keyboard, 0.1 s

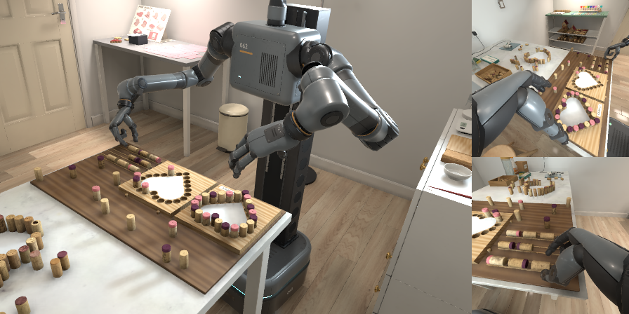R -377 627 1257, 47 82 -32, -70 13 -70, 18, tips 16 23 124, 26 70 125, 6 44 75, -13 40 66. L 76 394 738, -2 86 50, 97 -10 22, 96, tips 17 13 122, 29 -106 123, 6 -107 125, -18 -107 121. Base. Camera 675, 3 47 88, 100 -6 0

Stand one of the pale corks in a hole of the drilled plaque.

R> f4 x2 thumb 1 3 0 index 0 -2 0
